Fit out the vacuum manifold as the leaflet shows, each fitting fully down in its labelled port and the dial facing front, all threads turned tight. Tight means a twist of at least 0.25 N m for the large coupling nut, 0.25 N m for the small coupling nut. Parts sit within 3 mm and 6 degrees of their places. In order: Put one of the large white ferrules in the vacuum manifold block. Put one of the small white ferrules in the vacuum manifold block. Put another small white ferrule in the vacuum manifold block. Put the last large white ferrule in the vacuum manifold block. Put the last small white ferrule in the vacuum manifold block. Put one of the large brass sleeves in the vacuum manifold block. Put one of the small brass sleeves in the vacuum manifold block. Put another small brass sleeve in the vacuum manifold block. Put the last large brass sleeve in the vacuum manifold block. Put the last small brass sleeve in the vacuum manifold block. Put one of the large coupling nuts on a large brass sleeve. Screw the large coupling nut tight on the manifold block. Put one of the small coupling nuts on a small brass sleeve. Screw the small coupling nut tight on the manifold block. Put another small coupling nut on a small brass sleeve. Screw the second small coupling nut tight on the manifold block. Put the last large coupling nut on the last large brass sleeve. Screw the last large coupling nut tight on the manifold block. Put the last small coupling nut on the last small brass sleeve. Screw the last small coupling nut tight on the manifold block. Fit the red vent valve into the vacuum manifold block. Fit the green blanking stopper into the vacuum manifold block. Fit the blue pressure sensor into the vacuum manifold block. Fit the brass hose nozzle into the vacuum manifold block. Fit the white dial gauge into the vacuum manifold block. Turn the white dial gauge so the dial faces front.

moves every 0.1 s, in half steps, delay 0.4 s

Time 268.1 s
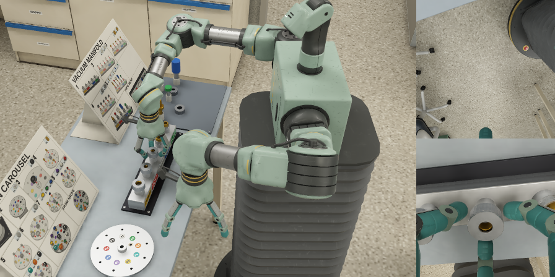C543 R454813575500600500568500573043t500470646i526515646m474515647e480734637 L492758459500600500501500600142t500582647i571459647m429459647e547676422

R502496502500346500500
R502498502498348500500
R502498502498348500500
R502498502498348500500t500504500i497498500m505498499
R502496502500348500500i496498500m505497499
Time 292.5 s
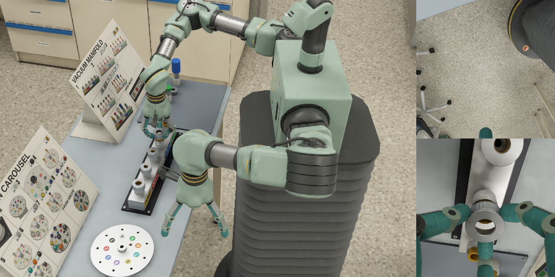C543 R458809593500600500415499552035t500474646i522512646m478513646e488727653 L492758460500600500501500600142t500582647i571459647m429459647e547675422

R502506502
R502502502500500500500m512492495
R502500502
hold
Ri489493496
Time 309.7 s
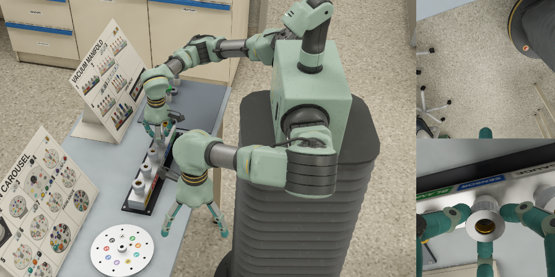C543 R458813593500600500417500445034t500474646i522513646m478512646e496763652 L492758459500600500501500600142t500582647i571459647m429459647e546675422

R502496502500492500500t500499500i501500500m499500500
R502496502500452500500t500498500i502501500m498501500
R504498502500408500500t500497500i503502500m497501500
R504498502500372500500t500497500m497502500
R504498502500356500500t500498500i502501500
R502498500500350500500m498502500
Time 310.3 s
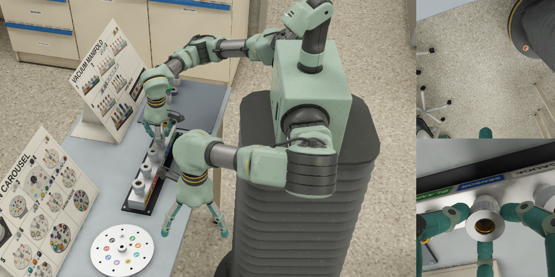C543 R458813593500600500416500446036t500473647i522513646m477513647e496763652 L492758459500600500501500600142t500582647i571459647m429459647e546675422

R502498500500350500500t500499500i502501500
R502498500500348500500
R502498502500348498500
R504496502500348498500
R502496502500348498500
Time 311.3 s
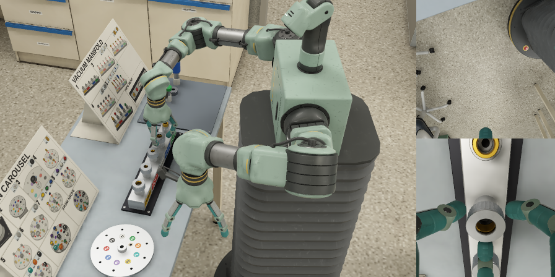C543 R458813593500600501573500432046t500469647i527516646m473515647e491747655 L492758460500600500501500600142t500582647i571459647m429459647e546675422

R502498500500348500500
R502498502500348500500
R502498502500346500500
R502496502500346500500
R502496500500346498500
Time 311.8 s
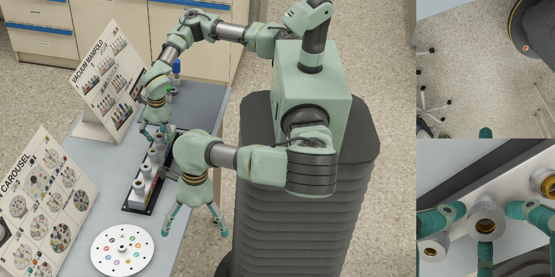C543 R458813593500600500596500528046t500469647i527516646m473515647e489739654 L492758460500600500501500600142t500582647i571459647m429459647e546675422

R504498500500348498500
R502498500498348498500
R502498502498348500500
R502498502498348500500
R502496502500348500500
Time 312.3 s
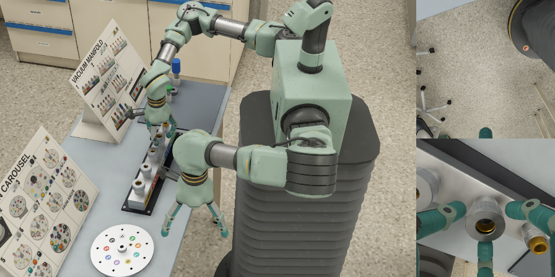C543 R458813593500600501514499599046t500469647i527516646m473515647e488732653 L492758460500600500501500600142t500582647i571459647m429459647e546675422

R502496502500348500500t500504500i497498501m504498500
R502496502500348500500t500505500m505498500
R502498502500354500500t500505500i496498500m505498500
R504498500500394500500t500505500i495497500m505498500
R502498500500446500500t500505498i494496497m506496497
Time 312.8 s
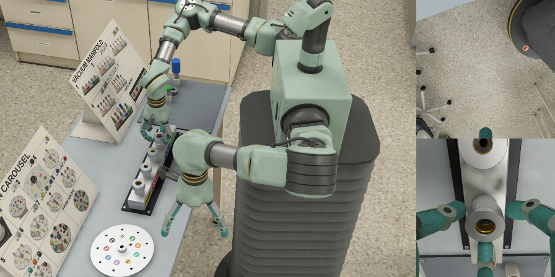C543 R458813593500600500422500562046t500469647i527516646m473515647e486726651 L492758460500600500501500600142t500582647i571459647m429459647e547675422

R502498502500522500500t500513494i484490492m516491492
R502498502500584500500t500519491i477486487m525487486
R502498502500624500500t500517492i479488489m522488488
R502496502500642500500t500515494i480491491m519489491
R502496500500650500500t500512496i483493493m515491493
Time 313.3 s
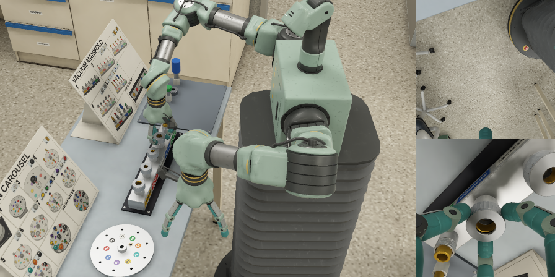C543 R458813593500600500400500493036t500474647i523513646m477513647e485721649 L492758459500600500501500600142t500582647i571459647m429459647e547675422

R502496500500652502500t500512495
R502496502500654502500
R502496502500654502500t500513495i482492492m517490492
R502496502500654500500t500514494i480491491m519489490
R502496502500652500500t500516493i478490489m521488489
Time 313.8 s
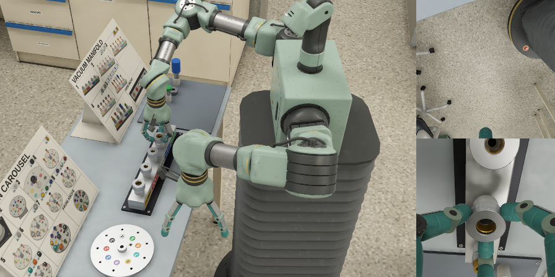C543 R458813593501600500428500570034t500475646i523512646m478513646e486725651 L492758460500600500501500600142t500582647i571459647m429459647e547675422

R502496502500652500500t500515494i480491491m519489490
R502496502502652500500i480491490m520489489
R502496502502654500500t500513494i482492492m518490491
R502498502502654500500t500515494i480491491m520489490
R502498502500654502500t500517493i478490489m522488488
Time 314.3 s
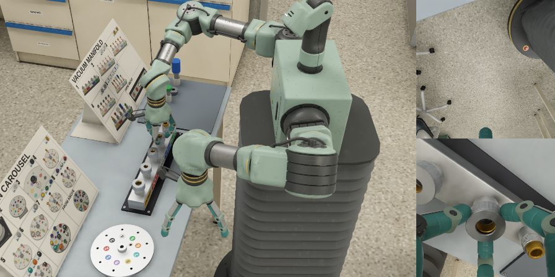C543 R458813593500600500524500597034t500475646i522512646m478512646e488732653 L492758459500600500501500600142t500582647i571459647m429459647e547675422

R502496502500654502500
R504496502500652502500t500516493
R504496502500652500500
R504496500500652500500
R504496500500654500500
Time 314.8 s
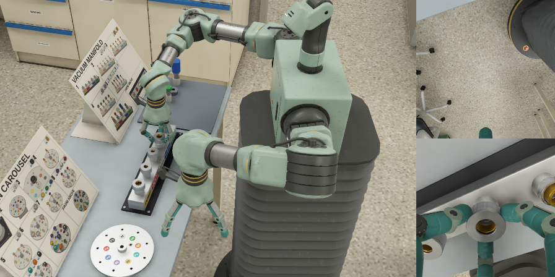C543 R458814593500600500596500528034t500475646i522513646m478513646e489739654 L492758459500600500501500600142t500582647i571459647m429459647e547675422

R502496500500654500500
R502496500500654500500
R502496500500652500500t500514494i480491491m519489490
R502496500502652500500t500510496i485494493m515492493
R502496500502652500500t500511496i483493493m516491493
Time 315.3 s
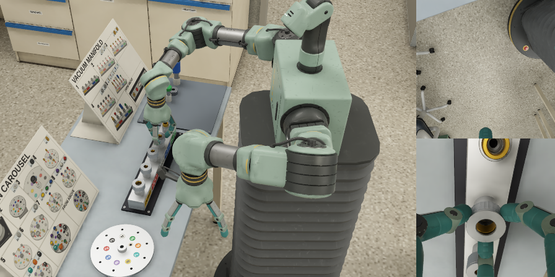C543 R458814593500600500573500431034t500475646i522513646m478513646e491747655 L492758460500600500501500600142t500582647i571459647m429459647e547675422

R502496500500654500500
R502498500500654502500t500510496i484494493m515491493
R502498500500646502500
R502498500500606500500t500511495i483493492m516491492
R502496502500562500500i483493493
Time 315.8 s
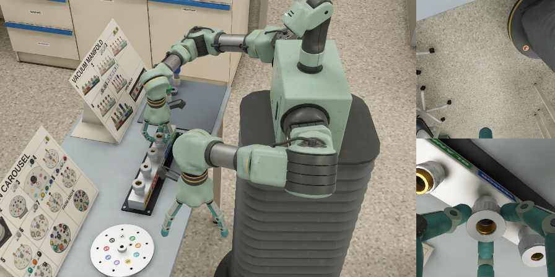C543 R458814593500600500478500403035t500475646i523513646m478513646e493755654 L492758460500600500501500600142t500582647i571459647m429459647e547675422

Ri484494494m516492493
Ri483494493
Rt500512495i483493492m517491492
hold
Rt500510496i486494494m514493494
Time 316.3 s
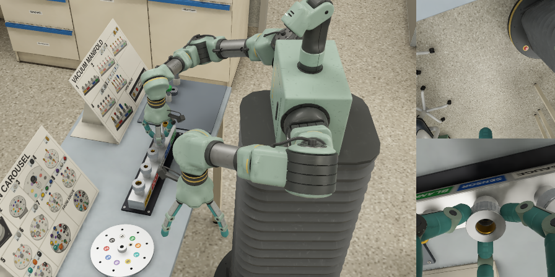C543 R458814593500600500416500445035t500475646i522513646m478512646e496763652 L492758460500600500501500600142t500582647i571459647m429459647e546675422

Rt500503499i495498498m505497498
R502496500500492500500t500499500i501500500m499500500
R502496500500454500500t500498500i502501500m498501500
R502498500500412500500t500497500i502502500m497502500
R502498502500378500500t500497500i502502500
R504498502500364500500
R504498502500358498500i502501500m498501500
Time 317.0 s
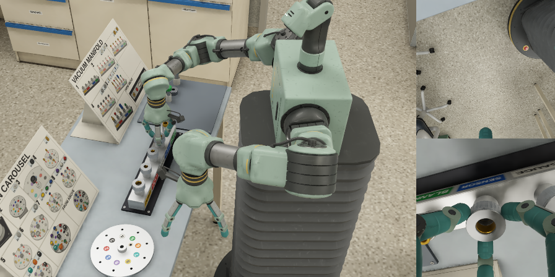C543 R458814593500600500416500446037t500474646i524513646m477513646e496763652 L492758460500600500501500600142t500582647i571459647m429459647e546675422

R504498500500356500500t500499500
R502498500500356500500t500499500
R502498502498356500500m499501500
R502498502500356498500t500499500
R502498502500354498500
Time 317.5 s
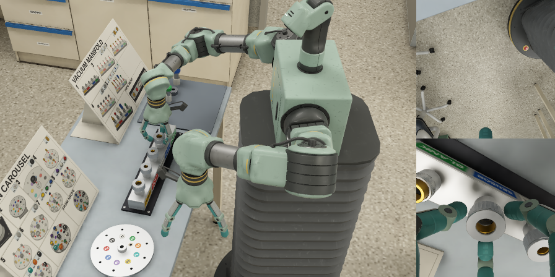C543 R458814593500600500474500403044t500470646i526515646m474515646e494756654 L492758460500600500501500600142t500582647i571459647m429459647e546675422

R502496502500354500500
R502496502498354500500
R502496502498356500500
R502498502500356500500
R502498500500356500500
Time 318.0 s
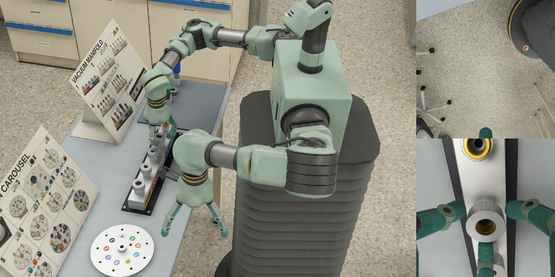C543 R458814593500600501574500432047t500468646i527515646m473516646e491748655 L492758460500600500501500600142t500582647i571459647m429459647e546675422

R502498500500354500500
R502496500500354500500
R502496502500354500500
R504498500498356500500
R504498500498356498500
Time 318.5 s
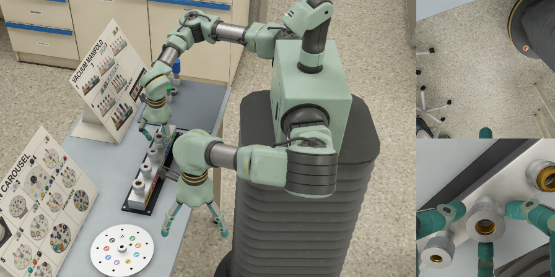C543 R458814593500600500597500524047t500468646i527515646m473516646e490740654 L492758460500600500501500600142t500582647i571459647m429459647e546675422

R502498502500356500500
R502496502500354500500
R502496502500354500500
R502496502500354500500
R502498500500356500500
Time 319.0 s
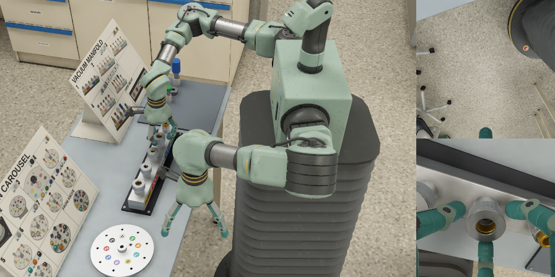C543 R458814593500600500533500594047t500468646i527515646m473516646e488734653 L492758460500600500501500600142t500582647i571459647m429459647e546675422

R502498500500356500500t500503500i497498500m503498500
R502498500500356498500t500504500i496498500m504498500
R502498502500362498500t500504500
R502498502500398500500t500504500i496498500m504498500
Rt500504500i496498500m504498500
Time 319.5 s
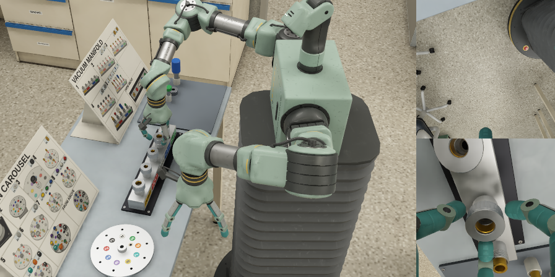C543 R458814593500600500439500579047t500468646i527515646m473516646e487727652 L492758460500600500501500600142t500582647i571459647m429459647e547675422

R504498502500474500500t500499500i499499500m504498500
Rt500507497i491494496m509495496
Rt500516494i480488490m520489490
Rt500523490i472483483m527485484
Rt500521490
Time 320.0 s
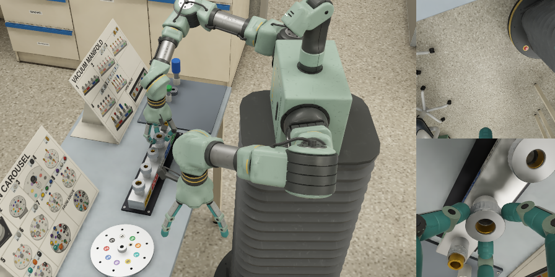C543 R458814593500600501402500521038t500473647i523514647m477514647e486722650 L492758459500600500501500600142t500582647i571459647m429459647e547675422

hold
R502496502500508500500m527487485
R502496502500544500500
R502496502500588500500
R502496500500622502500
R502496500500638502500
R502496500500644502500
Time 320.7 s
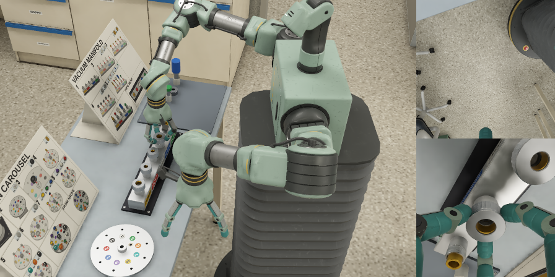C543 R458814593500600501402500517034t500475646i522513646m478512646e486722649 L492758459500600500501500600142t500582647i571459647m429459647e547675422

R502496502500646500500
R502496502500646500500
R502496502500648500500
R502496502500648502500
R502496502500648502500
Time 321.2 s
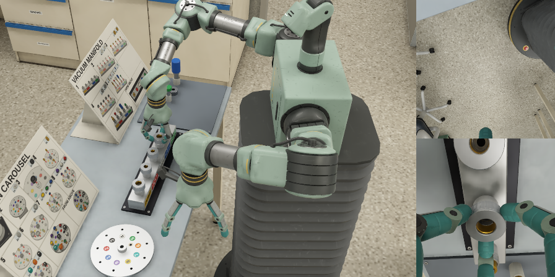C543 R458814593500600500439500579034t500475646i522512646m479513646e487727651 L492758460500600500501500600142t500582647i571459647m429459647e547675422

R502496502500646502500
R502496502500646500500
R502496502500646500500
R502496502500648500500
R502496502502648500500
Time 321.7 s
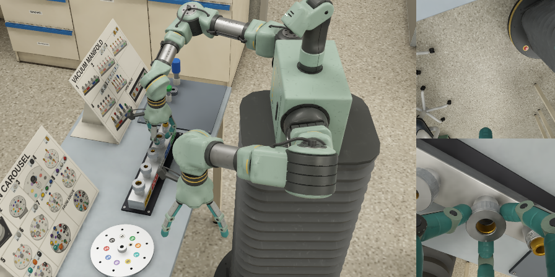C543 R458814593500600500534500594034t500475646i522512646m479513646e488733653 L492758459500600500501500600142t500582647i571459647m429459647e547675422

R502496502502648500500
R502496502500646500500
R502496502500644500500e506528501
R504496502500628500500t500519491i472485483
R504496502502608500500
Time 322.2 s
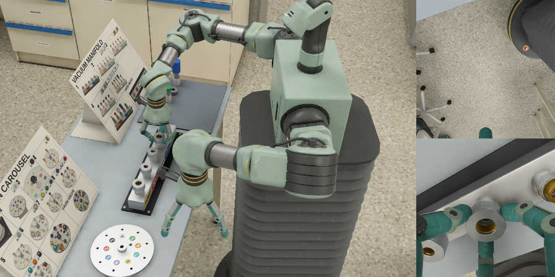C543 R458814593500600500597500522034t500475646i522512646m479513646e490740655 L492758459500600500501500600142t500582647i571459647m429459647e547675422

R504496502502592500500
R504496502500586500500
R504496502500584500500
R504496502500582500500i471487484
R504496502500582500500
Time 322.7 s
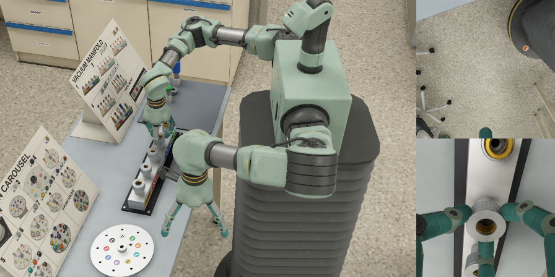C543 R458814593500600500581500441034t500475646i522512646m479513646e491746655 L492758460500600500501500600142t500582647i571459647m429459647e547675422

R504496500500580500500i470489483m524483485
R504498500500566500500
R504498500500550500500i468490482m521480485
R502496500500536500500i469493483m520477485
R502496500500532500500
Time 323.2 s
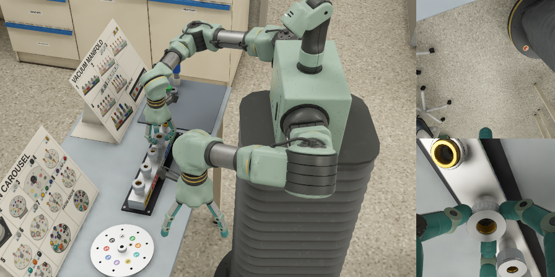C543 R458814593500600500530500405034t500475646i524511646m481516646e492751655 L492758460500600500501500600142t500582647i571459647m429459647e547675422

R502496500500530500500t501519491i468496484m519474484
R502496502500530500500
R502496502500528500500t501520491i468497484m518472484
R502498500500494500500
Rt501520491i468498484m517471484
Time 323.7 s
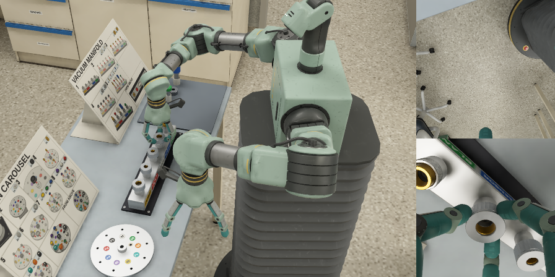C543 R458814593501600500496500400033t500475645i523508645m483519645e493754654 L492758460500600500501500600142t500582647i571459647m429459647e547675422

Rt501520491m517470484
hold
hold
Rt501513495i482496492m515483491
Rt500502499i497499499m502497499
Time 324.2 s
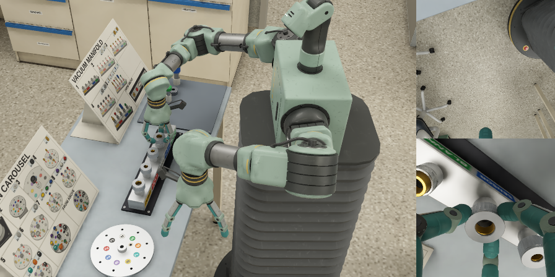C543 R458814593501600500487500401033t500475646i522509645m482518646e493754654 L492758459500600500501500600142t500582647i571459647m429459647e547675422

Rt500499500i501500500m499501500
Rt500498500i502501500m498501500
Rt500497500i502502500m497501500
R502498502t500496500i503503500m495501500
Rt500496500i505504500m494500500
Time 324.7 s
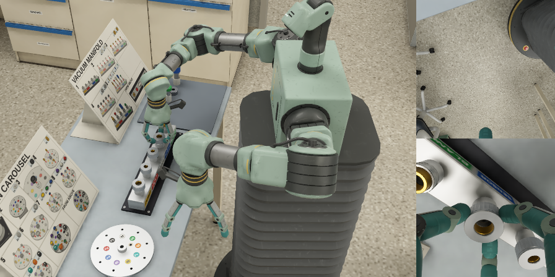C543 R458814593501600500492500400035t500473646i521512645m480518646e493754654 L492758459500600500501500600142t500582647i571459647m429459647e546675422

Ri504503501m495499500
Rm497498500
Rm498499500
hold
hold
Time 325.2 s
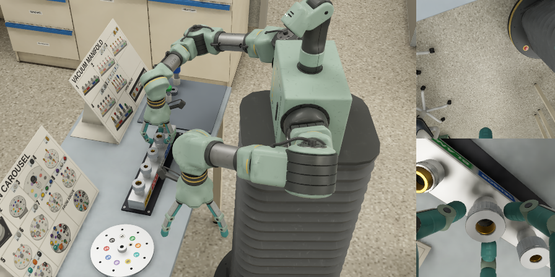C543 R458814593501600500491500400045t500469646i525515645m475519646e493754654 L492758460500600500501500600142t500582647i571459647m429459647e547675422

R502492502m499499500
R502474502
R503456508502500502500t500504500i496497500m503498500
R504444521503502504500
R507444545505504507500t500504500m504498500
R509450578507506507500t500504500i496498500m503498500
R511458608509508509500t500504500i496498500m503498500
R512470630511508511500t500504500i496498500m503498500
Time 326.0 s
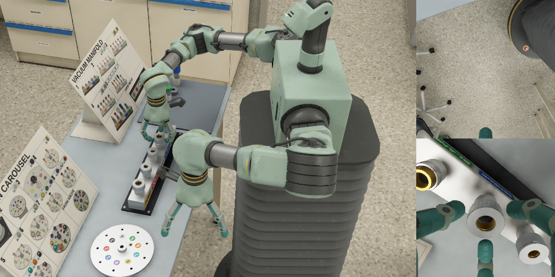C543 R458812593501600500491500400049t500468646i528517646m471516646e493752655 L492758460500600500501500600142t500582647i571459647m429459647e547675422

R513480643513508512500t500504500i496498500m503498500
R512488649512510514500t500504500i496498500m503498500
R512492651512510514500t500504500i496498500m503498500
R514496653512510514500t500504500i496497500m503498500
R514498653512508514500t500504500i496497500m503498500
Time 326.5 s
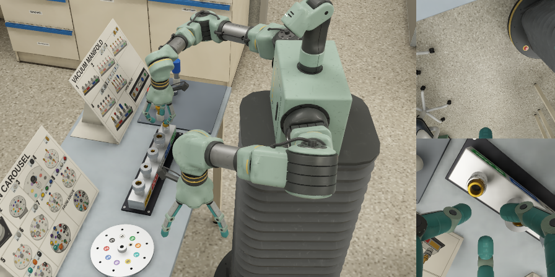C543 R459803606496600505487504401036t500475646i522513646m476514646e499745665 L492758459500600500501500600142t500582647i571459647m429459647e547675422

R514500653512508514500t500504500i496497500m503498500
R514506649512510514500t500504500i496498500m504498500
R512514645512510514500t500504500i496498500
R511524636510508513500t500504500i496498500m504498500
R511536626510508513500t500504500i496498500m504498500
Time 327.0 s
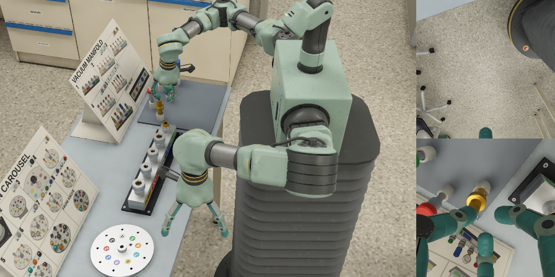C543 R461801638487598514480511403023t500481646i516509647m481511646e518740681 L492758460500600500501500600142t500582647i571459647m429459647e547675422

R511548608510508513500t500504500i496497500
R510562586509506511500t500504500i495497500m504498500
R507568559507506511500t500504501i495497500m504498501
R506564535507504509500t500504500i495498499m504498500
R504552517t500505500i497498499m504497500
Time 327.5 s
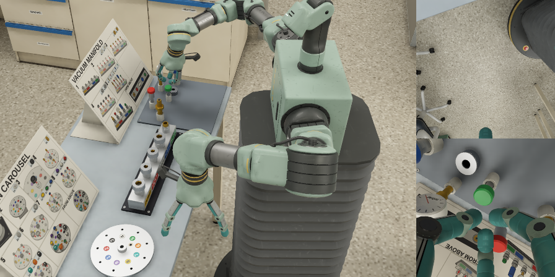C543 R463804664480596521474516405012t500487646i511506647m485508646e535739689 L492758460500600500501500600142t500582647i571459647m429459647e546675422

R503532506i497498499m505497499
R502514502
Rt500503498i496497498m503498498
Rt500506497i493495496m505497497
hold
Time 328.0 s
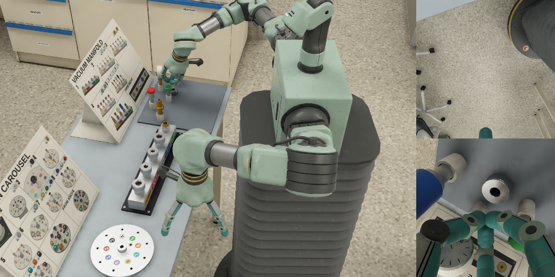C543 R464817679474593528468519407001t500493647i506504647m491505647e541741690 L492758460500600500501500600142t500582647i571459647m429459647e546675422

Rm505497497
hold
hold
R500496496
hold
Rt500505497i494496496
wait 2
Rt500504498
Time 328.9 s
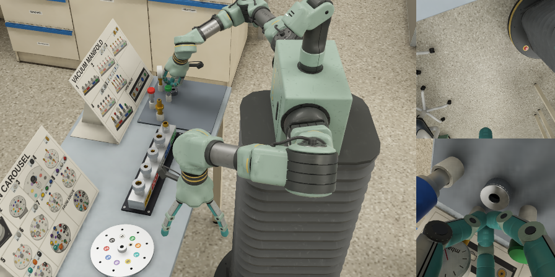C543 R464819679474592528468520407000t500494647i506504648m493504647e540742690 L492758460500600500501500600142t500582647i571459647m429459647e546675422

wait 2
R505506505500502502500i495497497
R507518511
R508526515
R506528513500502500500e492504497
R505524507
R504518502
hold
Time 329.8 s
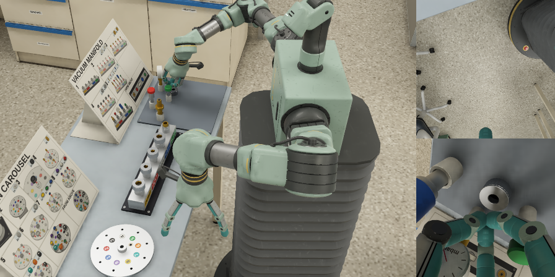C543 R464820680473592529467519407000t500494647i506505647m493504647e541742690 L492758460500600500501500600142t500582647i571459647m429459647e546675422

R502506498t500503498
R506502499
R510500497
R519498496
R527498493
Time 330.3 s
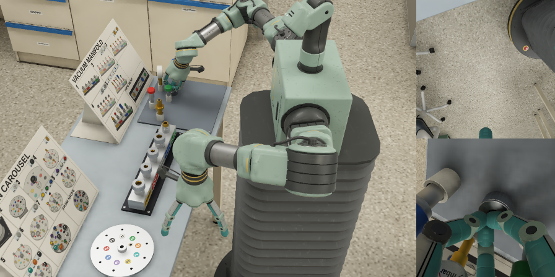C543 R465825681474592529467519408000t500494647i506505647m493504647e540743690 L492758460500600500501500600142t500582647i571459647m429459647e546675422

R533498494
R535498494i495498497
R531498494
R527498495
hold
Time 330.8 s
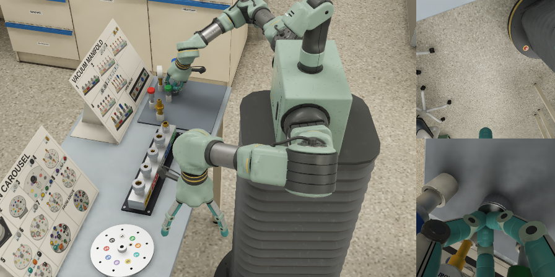C543 R466826681474592529467519408000t500493647i506504647m493504647e541743690 L492758460500600500501500600142t500582647i571459647m429459647e546675422

R510496497t500503498
R506486497
R504478499
R502476500
R502482500
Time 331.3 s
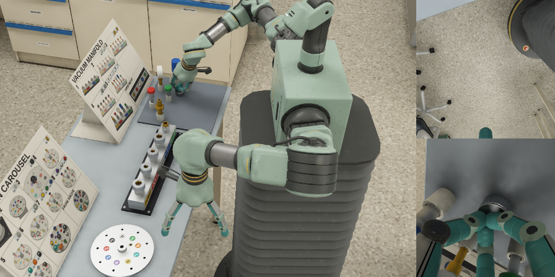C543 R472826680474592529467519408000t500493647i505505647m493504647e545741691 L492758460500600500501500600142t500582647i571459647m429459647e546675422

hold
hold
hold
hold
R500490500496500498500
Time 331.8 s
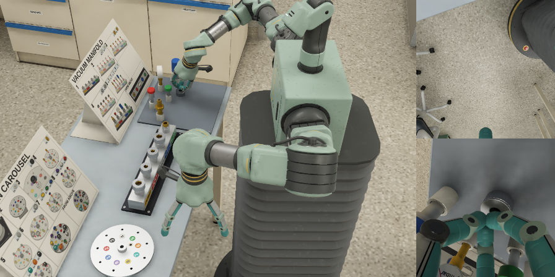C543 R473823680474592529467519408000t500493646i506505647m493504646e546740692 L492758460500600500501500600142t500582647i571459647m429459647e546675422

R500482500493500493500
R500476502484500484500
R500478500475500477500
R500484500469500470500
R499490496465500470500i496498498
R499498496467500472500t500496499i502502499m499501499
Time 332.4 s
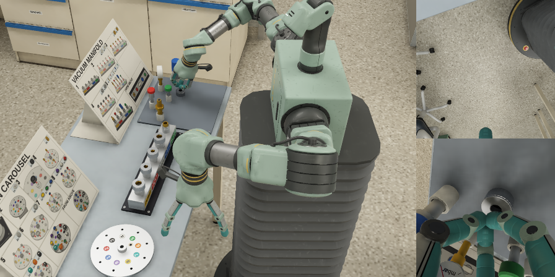C543 R472822680475593527467518407000t500493646i506505647m493504646e546740692 L492758460500600500501500600142t500582647i571459647m429459647e546675422

R499506496473500475500t500484500i514508500m488507500
R500506498482500484500t500477500i521513500m482511500
Rt500479501i520511501m483510501
Rt500488500i512507500
Rt500496500i505502500m495503500
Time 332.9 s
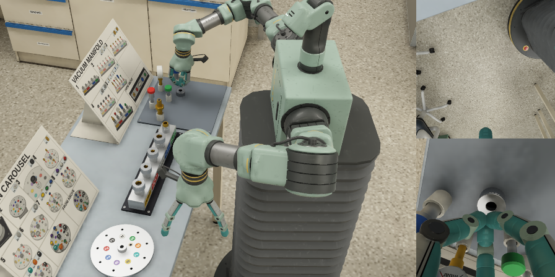C543 R473820680490599511469508405000t500493646i506505647m493504646e542739691 L492758460500600500501500600142t500582647i571459647m429459647e546675422

hold
R502498500500500500500
hold
Rt500501500i500499500
R502498498
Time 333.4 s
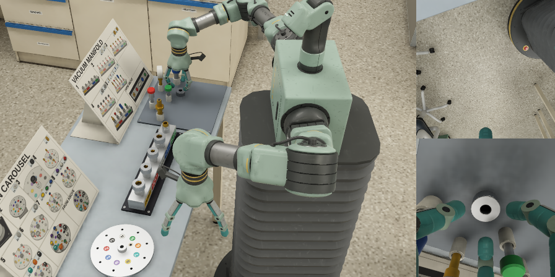C543 R473821679500600501469500405046t500468647i527517647m475515647e539740690 L492758460500600500501500600142t500582647i571459647m429459647e546675422

R502508498
R502520498
R502530498
R502532498
R500530498
R502526500t500504500i496498500m503498500
R502520500t500505500i495497500m504498500
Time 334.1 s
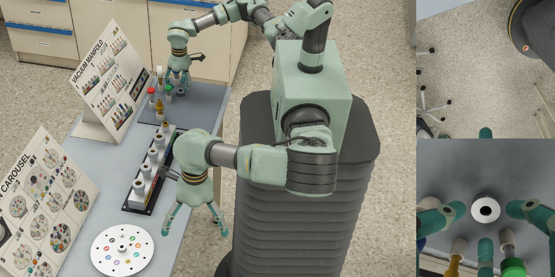C543 R473822679500600501469500405046t500468646i528516647m473515646e539741690 L492758460500600500501500600142t500582647i571459647m429459647e546675422

R502514500t500505500i495497500m504498500
Rt500504500i496498500m504498500
R502502498t500504499i494497498m505497499
Rt500509497i488493495m511493496
R502498498t500507498i491494496m508495497
